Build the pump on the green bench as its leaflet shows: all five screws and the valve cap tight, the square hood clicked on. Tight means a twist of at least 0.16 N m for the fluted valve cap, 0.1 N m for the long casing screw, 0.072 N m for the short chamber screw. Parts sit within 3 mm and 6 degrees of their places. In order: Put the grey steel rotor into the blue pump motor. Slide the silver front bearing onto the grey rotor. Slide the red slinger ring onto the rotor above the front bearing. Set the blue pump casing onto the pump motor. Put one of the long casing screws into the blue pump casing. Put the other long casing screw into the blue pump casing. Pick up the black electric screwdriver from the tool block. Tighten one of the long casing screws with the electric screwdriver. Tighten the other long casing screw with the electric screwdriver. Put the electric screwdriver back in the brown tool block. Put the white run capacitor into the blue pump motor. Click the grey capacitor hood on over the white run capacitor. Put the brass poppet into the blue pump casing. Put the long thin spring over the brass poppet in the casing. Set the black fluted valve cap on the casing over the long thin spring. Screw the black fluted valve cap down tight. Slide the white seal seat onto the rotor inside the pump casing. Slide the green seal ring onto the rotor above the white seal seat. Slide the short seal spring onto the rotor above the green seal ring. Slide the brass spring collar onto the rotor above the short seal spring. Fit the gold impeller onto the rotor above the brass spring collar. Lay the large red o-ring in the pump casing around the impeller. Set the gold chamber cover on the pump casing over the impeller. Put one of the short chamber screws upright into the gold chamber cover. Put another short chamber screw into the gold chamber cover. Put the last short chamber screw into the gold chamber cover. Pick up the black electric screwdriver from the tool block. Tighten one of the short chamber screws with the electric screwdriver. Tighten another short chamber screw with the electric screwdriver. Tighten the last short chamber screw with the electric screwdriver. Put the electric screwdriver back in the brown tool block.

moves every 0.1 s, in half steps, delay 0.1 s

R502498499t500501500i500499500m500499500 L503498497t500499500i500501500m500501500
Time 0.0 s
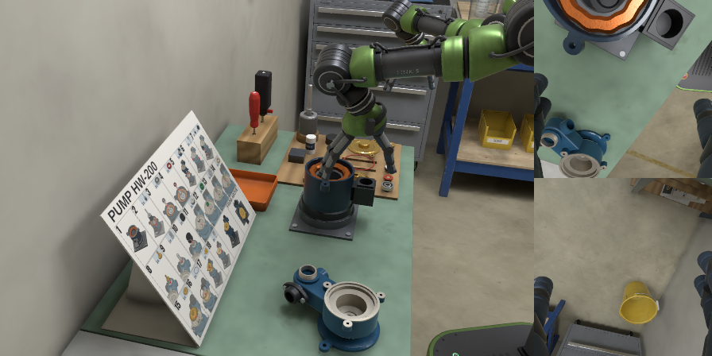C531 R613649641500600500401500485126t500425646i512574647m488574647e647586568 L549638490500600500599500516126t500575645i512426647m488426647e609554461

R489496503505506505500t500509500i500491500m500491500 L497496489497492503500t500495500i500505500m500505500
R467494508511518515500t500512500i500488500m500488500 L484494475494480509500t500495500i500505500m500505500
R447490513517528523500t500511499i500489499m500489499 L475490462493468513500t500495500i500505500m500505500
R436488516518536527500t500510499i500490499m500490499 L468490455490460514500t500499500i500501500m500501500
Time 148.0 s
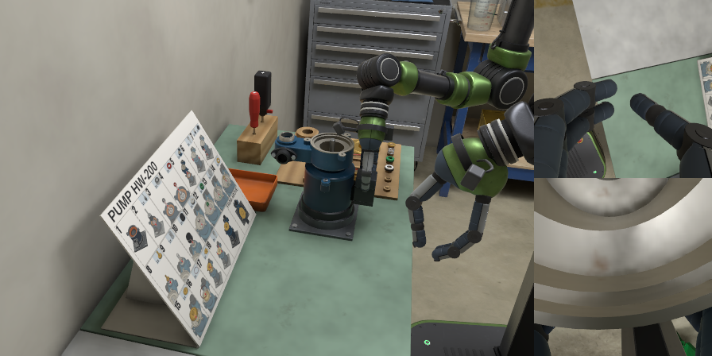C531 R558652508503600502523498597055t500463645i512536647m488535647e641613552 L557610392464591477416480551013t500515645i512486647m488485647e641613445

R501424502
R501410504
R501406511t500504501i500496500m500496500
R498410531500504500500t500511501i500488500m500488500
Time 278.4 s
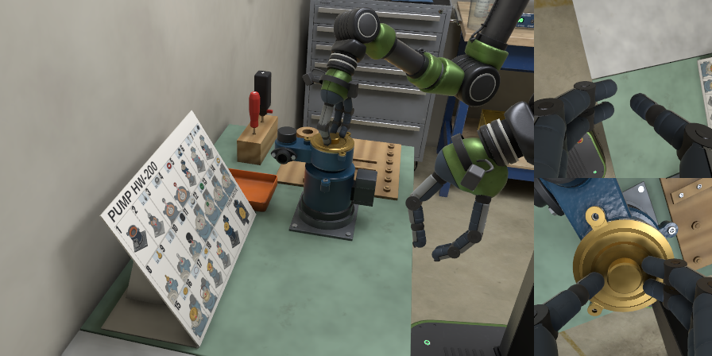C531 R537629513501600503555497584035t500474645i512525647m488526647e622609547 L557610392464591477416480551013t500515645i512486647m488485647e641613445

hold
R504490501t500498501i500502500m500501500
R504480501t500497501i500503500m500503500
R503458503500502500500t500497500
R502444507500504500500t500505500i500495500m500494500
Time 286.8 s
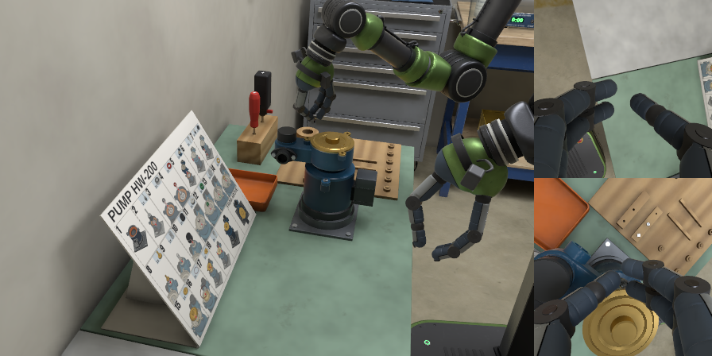C531 R525621524505595530580478556002t500489646i512507646m488509646e609603542 L557610392465591477416480551013t500515645i512486647m488485647e641613445

R479512447498486499500
R491532473
R498534491
R502524499
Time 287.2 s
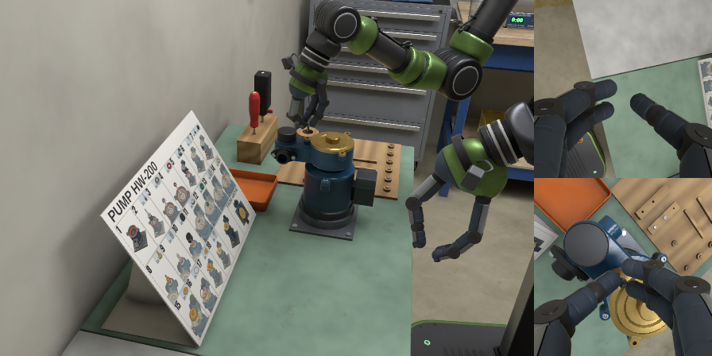C531 R522624517504595530576478561002t500489646i512507646m488509646e607602539 L557610392464591477416480551013t500515645i512486647m488485647e641613445

hold
hold
R501500502
R501500502
hold
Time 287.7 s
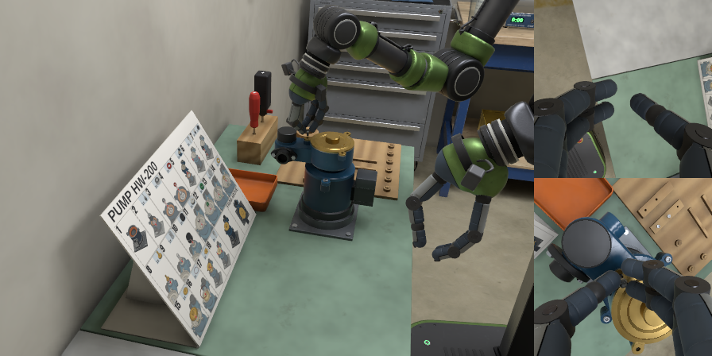C531 R522626517503595530576478561002t500489646i512507646m488509646e608602539 L557610392464591477416480551013t500515645i512486647m488485647e641613445

hold
hold
R503498503
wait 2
R503500503499500504500
R505502503500500506500
R507502504499500510500
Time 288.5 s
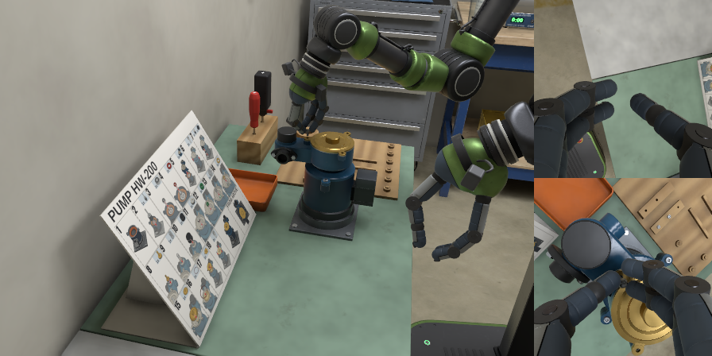C531 R522626517502595530577479561002t500489646i512507646m488509646e609603540 L557610392464591477416480551013t500515645i512486647m488485647e641613445

R507504504499500512500
R505504503
R503508503
R502506501
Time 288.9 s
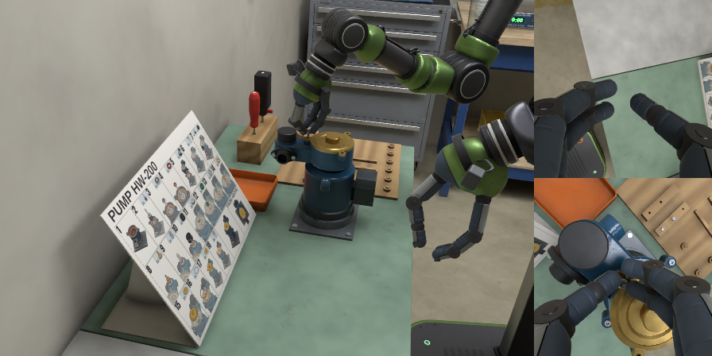C531 R523627517497596529578484561002t500489646i512507646m488509646e612605541 L557610392464591477416480551013t500515645i512486647m488485647e641613445

R502506501
R502504501
hold
hold
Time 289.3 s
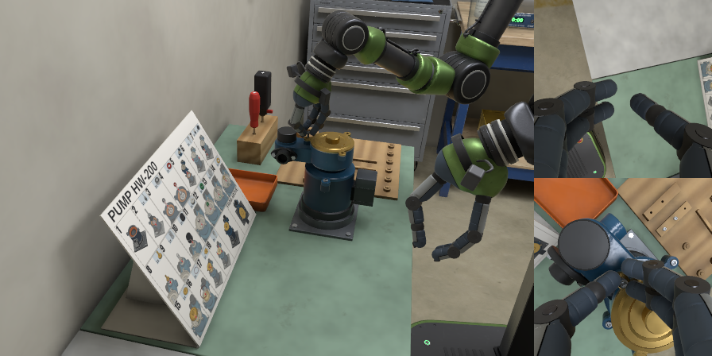C531 R523628517497596529578484561002t500489646i512507646m488509646e612605541 L557610392464591477416480551013t500515645i512486647m488485647e641613445

hold
R501502502
R501504502
Rt500501500m500499500
